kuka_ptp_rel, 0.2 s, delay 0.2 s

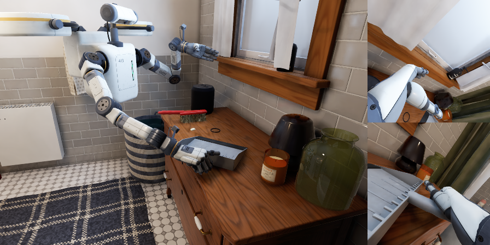R joints 49 24 -31 36 83 -19 -39, 690 -249 4, 46 20 -87, 88 6 47, 0, tips 64 96 80, 19 40 72, 5 40 70, -10 38 65, -24 38 56. L joints 25 52 16 142 42 -85 124, 448 248 382, 79 -59 -15, -57 -81 16, 96, tips 15 12 123, 21 -106 124, 4 -106 125, -13 -107 122, -28 -104 102. Torso joints 398. Camera 943 -883 470, -45 81 -37, 87 49 1

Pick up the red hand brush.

R: PTP_REL {A1 -3.98, A2 5.39, A3 -2.04, A4 13.22, A5 -19.39, A6 -1.09, A7 25.75}
R: SET_middle({middle_x -0.8, middle_y -1.1, middle_z -1.0})
